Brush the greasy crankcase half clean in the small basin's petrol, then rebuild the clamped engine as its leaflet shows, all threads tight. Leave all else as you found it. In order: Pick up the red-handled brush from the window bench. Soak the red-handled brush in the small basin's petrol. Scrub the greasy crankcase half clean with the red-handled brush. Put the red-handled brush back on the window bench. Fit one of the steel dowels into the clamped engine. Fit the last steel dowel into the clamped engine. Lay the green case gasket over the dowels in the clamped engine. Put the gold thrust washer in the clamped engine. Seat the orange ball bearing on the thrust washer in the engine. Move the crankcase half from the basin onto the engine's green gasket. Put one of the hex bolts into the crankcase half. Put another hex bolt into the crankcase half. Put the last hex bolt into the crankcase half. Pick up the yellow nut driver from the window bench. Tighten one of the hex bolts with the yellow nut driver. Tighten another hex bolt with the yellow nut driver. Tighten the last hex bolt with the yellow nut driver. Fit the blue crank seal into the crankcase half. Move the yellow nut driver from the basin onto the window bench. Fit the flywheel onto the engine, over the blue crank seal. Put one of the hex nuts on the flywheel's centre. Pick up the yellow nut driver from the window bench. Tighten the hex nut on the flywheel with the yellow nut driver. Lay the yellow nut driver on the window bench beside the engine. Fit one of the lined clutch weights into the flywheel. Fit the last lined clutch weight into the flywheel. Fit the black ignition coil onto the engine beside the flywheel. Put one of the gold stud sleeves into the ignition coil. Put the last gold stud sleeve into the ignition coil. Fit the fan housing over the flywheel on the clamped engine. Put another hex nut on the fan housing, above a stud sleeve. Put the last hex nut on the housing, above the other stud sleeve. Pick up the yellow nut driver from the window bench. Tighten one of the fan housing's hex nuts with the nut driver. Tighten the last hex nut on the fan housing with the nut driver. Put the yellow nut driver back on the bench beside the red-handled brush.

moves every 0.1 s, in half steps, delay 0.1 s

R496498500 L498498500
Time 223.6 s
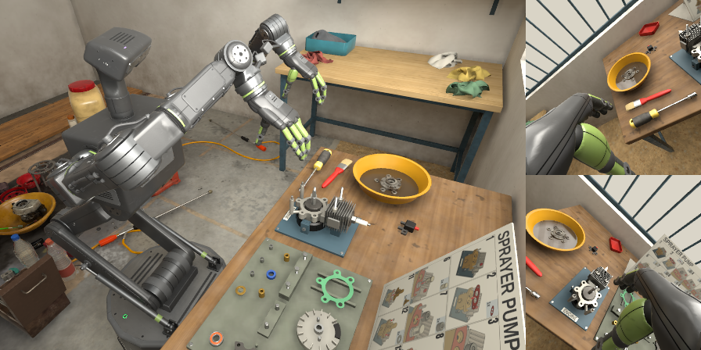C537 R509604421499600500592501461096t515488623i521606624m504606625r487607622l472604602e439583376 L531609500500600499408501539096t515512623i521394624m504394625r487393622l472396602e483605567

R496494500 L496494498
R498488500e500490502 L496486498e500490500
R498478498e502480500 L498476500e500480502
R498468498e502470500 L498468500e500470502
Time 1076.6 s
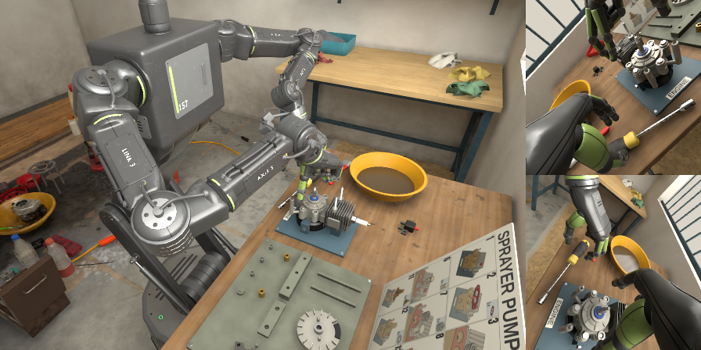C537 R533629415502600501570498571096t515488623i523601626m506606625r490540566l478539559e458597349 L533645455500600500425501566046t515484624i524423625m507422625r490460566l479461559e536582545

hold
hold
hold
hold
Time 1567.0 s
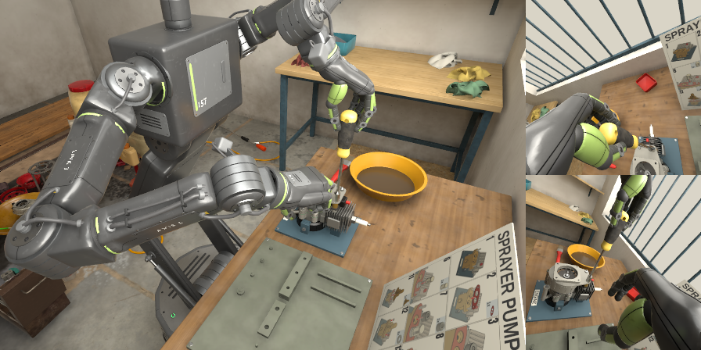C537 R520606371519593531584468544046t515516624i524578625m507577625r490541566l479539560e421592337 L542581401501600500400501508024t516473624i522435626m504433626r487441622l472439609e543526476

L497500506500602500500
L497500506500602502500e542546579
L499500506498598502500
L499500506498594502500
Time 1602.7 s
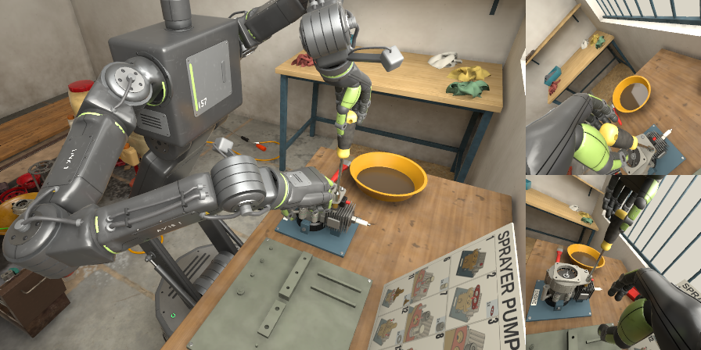C537 R520606371518593531584469544046t515516624i524578625m507577625r490541566l479539560e421591337 L543581401500600500437500423046t515484624i521423625m504422626r488422622l473420610e531527458

Li500505500r500505500
Lt500496500i500505500m500506500r500505500
Lt500497500i500505500m500506500r500505500l500503500
Lt500497500i500505500m500506500r500505500
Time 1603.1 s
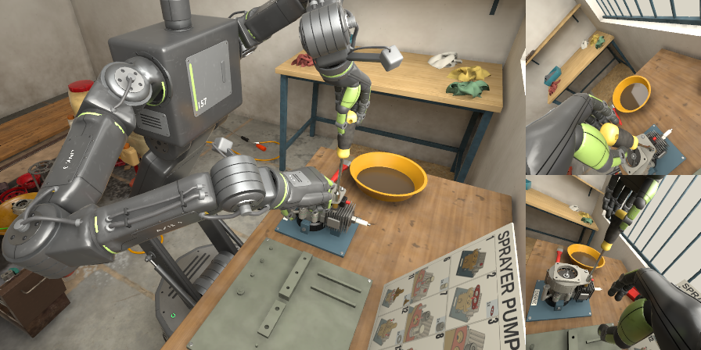C537 R520606371519593531584469544046t515516624i524578625m507577625r490541566l479539560e421591337 L543580401500600500437500423036t515479624i521429625m504429626r488428622l473422610e531527458

Lt500497500i500505500m500506500r500505500l500503500
Lt500499500i500505500m500506499r500505500l500503500
Lt500498500i500502500m500502499r500507500l500505500
Lt501481495i499508497m500504498l500512500
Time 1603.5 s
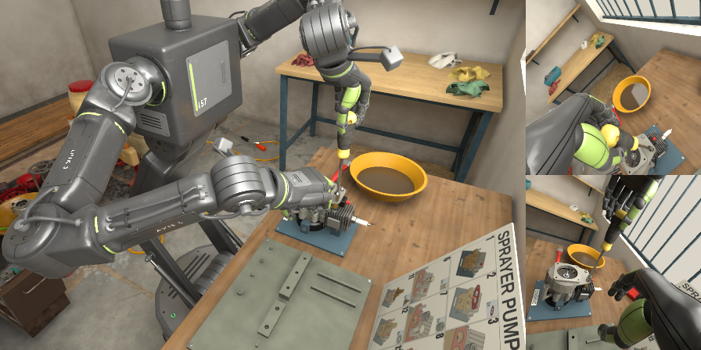C537 R520606371519593531584469544046t515516624i524578625m507577625r490541566l479539560e421591337 L543580401500600500437500423029t515478624i521434626m504435626r488434622l473426610e531527458

Lt503465487i499516494m500508496
Lt505459482i499521492m501512495
L498498504500502500500t503470489i499517494m501511496
L498498504500520500500t502474492m501512496r500501500l500502499e509502507
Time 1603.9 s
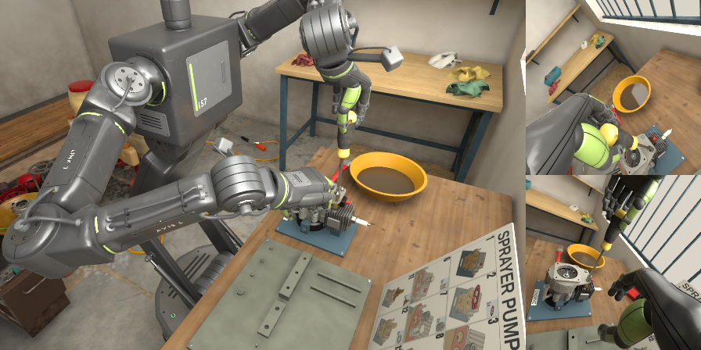C537 R520606371518593531584469544046t515516624i524578625m507577625r490541566l479539560e421591337 L543581401500600500437500423023t516473623i522435625m503434626r488440622l473438610e531527458

L498498504500546502500e526504523
L500500504498572502500t502474491i499516495e542508541
L500500504498592500500t503470489i499518494m501513495e540492558
L497500506498602500500t503466486i498520493m501514494
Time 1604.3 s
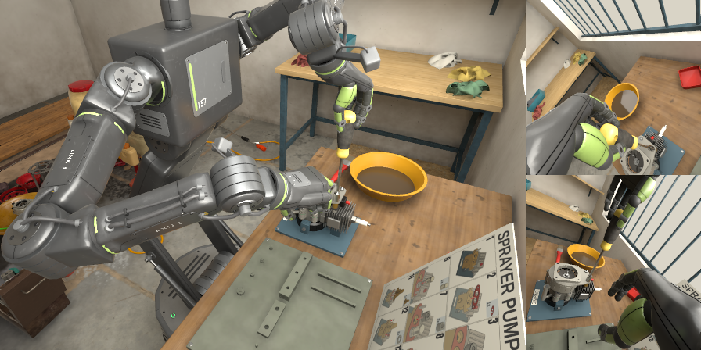C537 R520606371519593531584468544046t515516624i524578625m507577625r490541566l479539560e421591337 L543581401500600500415499447023t515473624i522435625m504434626r488441622l473440609e536528463

L495500506500604500500t504463483i498522491m501515493
L497500506500604500500m501516494
L498500504498606500500i499523491
L497500506498606502500
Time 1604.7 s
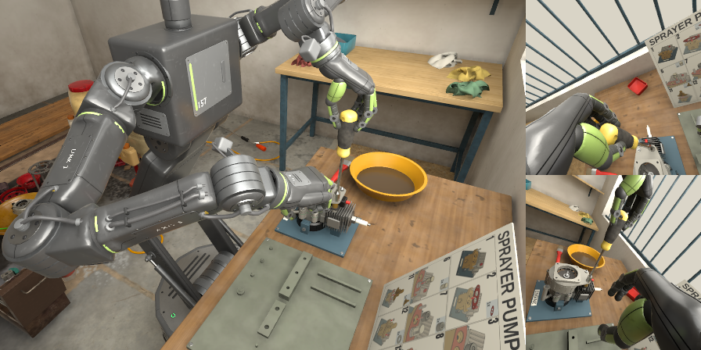C537 R520606371519593531584468544046t515516624i524578625m507577625r490541566l479539560e421591337 L542580401500600500403500523022t516472623i522435625m504434626r488441622l473440609e546527480

L497500506500604502500
L497500506500602502500e534550564
L498500504498598502500
L500500504498594502500
